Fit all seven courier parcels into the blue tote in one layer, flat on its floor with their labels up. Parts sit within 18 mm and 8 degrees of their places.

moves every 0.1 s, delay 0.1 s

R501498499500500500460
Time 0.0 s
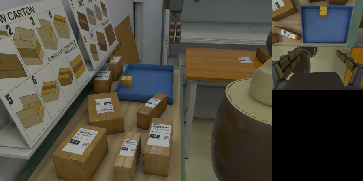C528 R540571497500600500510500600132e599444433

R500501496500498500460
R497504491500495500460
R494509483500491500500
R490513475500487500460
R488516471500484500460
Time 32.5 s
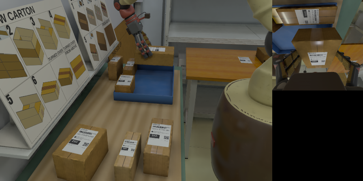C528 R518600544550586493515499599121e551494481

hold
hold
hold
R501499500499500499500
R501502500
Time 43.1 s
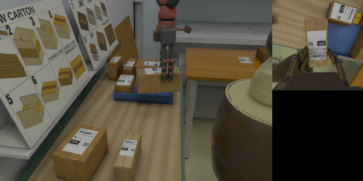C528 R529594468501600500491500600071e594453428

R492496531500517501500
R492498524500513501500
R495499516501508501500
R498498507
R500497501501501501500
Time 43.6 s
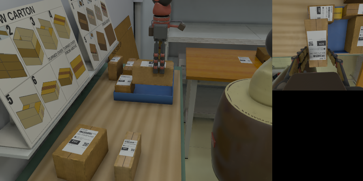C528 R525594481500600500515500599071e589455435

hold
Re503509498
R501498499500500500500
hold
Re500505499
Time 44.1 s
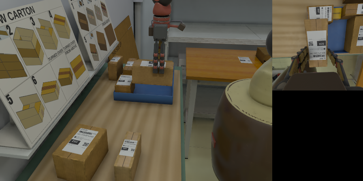C528 R525594481500600500515500599071e589456435

R500499499500500500500
R500502498499501499500
R500507499
R499511500
R500518500
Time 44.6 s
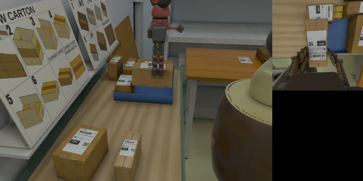C528 R524597481501600499516500599071e587457436

R500522499
R500519499
R500515498
R500516498
R501518497
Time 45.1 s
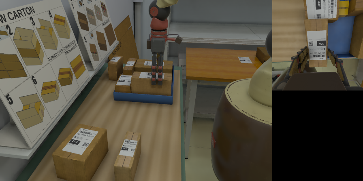C528 R524608481501600499516500599071e581461440

R501514497
R500505499
R501500499
hold
hold
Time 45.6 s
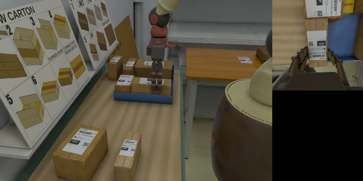C528 R524614480501600499516500599071e578464442

hold
R501500499500500500514
R501500500500500500509
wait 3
R501499499
R501498499
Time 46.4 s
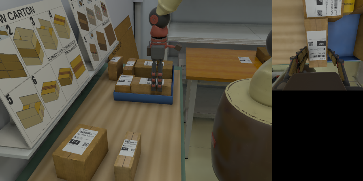C528 R524614480501600499516500599080e578465442

hold
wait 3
R501498499
R501498498
hold
hold
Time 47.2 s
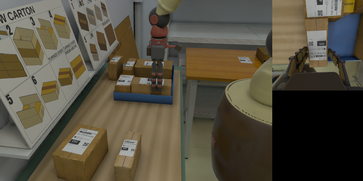C528 R524614480501600499516500599081e578464442

hold
R500490500
R500480500501499501500
R499470498501498501500
R499464494501497500482
R496461486501494500500
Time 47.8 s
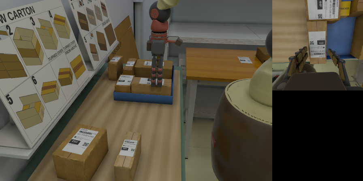C528 R523607480500600500515500599081e582461439

R493462478501489500500
R491472468500485500500e513492481
R490483461499483499500e507496484
R489493458499482499500e502499487
R488498457499482500500
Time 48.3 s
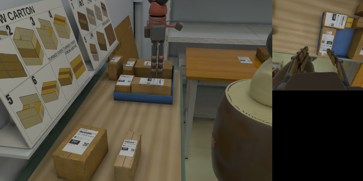C528 R519591466500600502493498600069e591455428

R489503457499482500500
R489504457499481500500
R489506456499481500500
R489507456498482500500
R490507456498482500500
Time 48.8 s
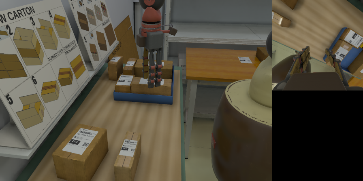C528 R513593443501600503460498591063e590455422

R489507457499481500500
R489508457499481500500
R489508457498481500500
R490508457498482500500
R490508457498482500500
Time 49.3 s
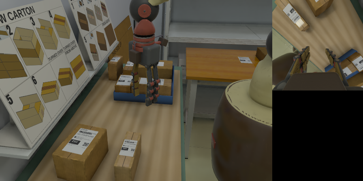C528 R507597419501600503431499572063e584457417

R489508456498481500500
R489509456499481500500
R489509457499482500500
R490509458498482500500
R491508459498482500500
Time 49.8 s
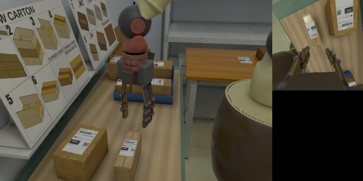C528 R500602395501600502410500544063e575460409

R491507463498484500500
R493505472499488501500
R496504482499492501500
R499501492499496500500
hold
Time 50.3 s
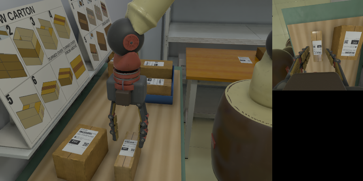C528 R496606378500600502402500520063e568464401

R501499501
hold
hold
hold
hold
R501498502
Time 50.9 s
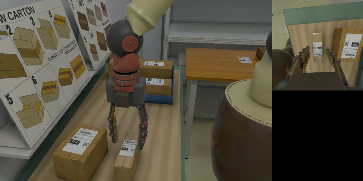C528 R496606377501600501402500519063e568464401

hold
hold
hold
R502510501
R502520501499499501470
R501523501
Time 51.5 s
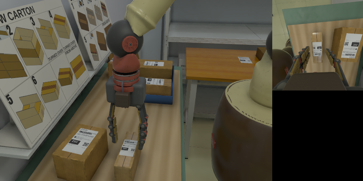C528 R496607378501600501402500519063e567465401

R501518501
R501509501
hold
hold
R502498501
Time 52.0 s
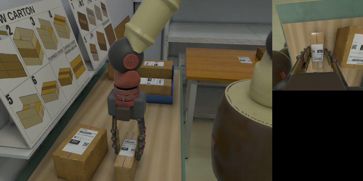C528 R496616378500600500402500519047e563469400

hold
hold
R504495510
R507491520
R512485533500500500500
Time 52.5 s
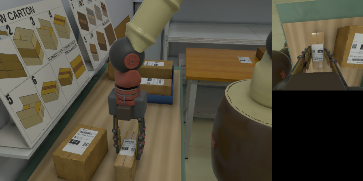C528 R496616379500600501402500518046e564468401

R515480543501500500500
R517478548
R517478549502500499500
R517479549
R517480550502499499500
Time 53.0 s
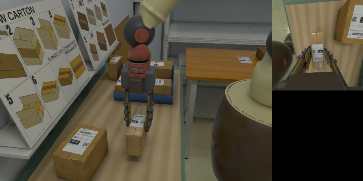C528 R504606401500600500402500518046e575461411

R517479551
R517479551502500500500
R517480551
R518482551502499499500
R517483552
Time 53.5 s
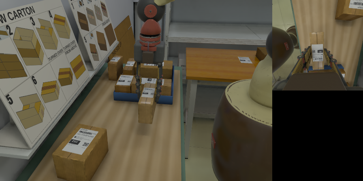C528 R512597428500600501402499518046e588455419

R517484552
R518486552
R518488553
R518491553
R518493554501499500500
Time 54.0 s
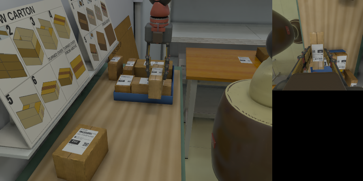C528 R521589456500600501401500517046e595452424

R518495554
R518497554500500500500
R518499553500500499500
R518500553
R517502551501499500500
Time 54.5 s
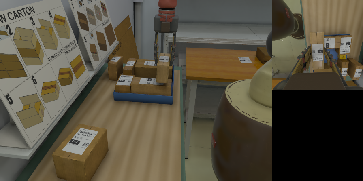C528 R530588485500600500401500516046e594453433

R516504546
R513504535
R508503522501500499500
R504500510
hold
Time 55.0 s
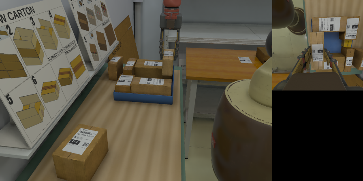C528 R537591506500600499401500515046e591456444

hold
hold
hold
hold
hold
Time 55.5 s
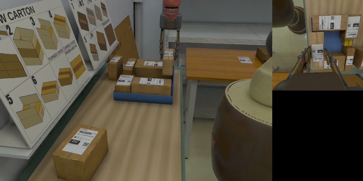C528 R537591507500600500401500515046e590456445

R500498498
hold
hold
hold
R501501499
R501504498500501500500
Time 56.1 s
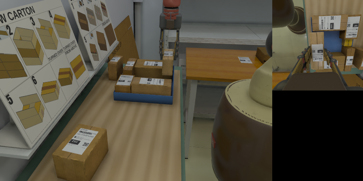C528 R537591507500600500401500515046e590456445

R501508498
R501511498
R501513498
R501514499
R501518499
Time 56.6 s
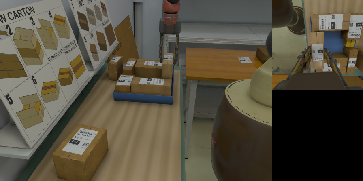C528 R537597507500600499401500516046e588458447

R501523499
R501521499
R502516499
R503516498
R504519498
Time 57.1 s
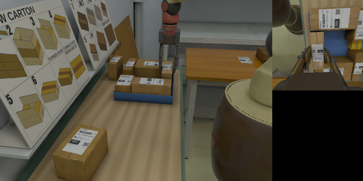C528 R537608507500600499401500516046e584463452

R502514499
R501506499
R501501499
Re503506496
hold
